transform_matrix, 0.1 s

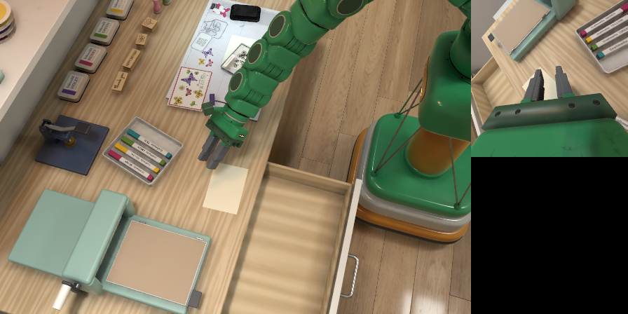R 686 521 95, 31 69 -66, 82 -54 -19, 26. Camera 462 1059 1192, 13 -46 -88, -96 -29 1
matrix: 0.488 0.817 0.305 0.686 0.479 -0.544 0.689 0.521 0.729 -0.190 -0.657 0.095; gripper: 0.026

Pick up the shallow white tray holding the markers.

matrix: 0.369 0.895 0.249 0.728 0.557 -0.428 0.712 0.499 0.744 -0.124 -0.656 0.087
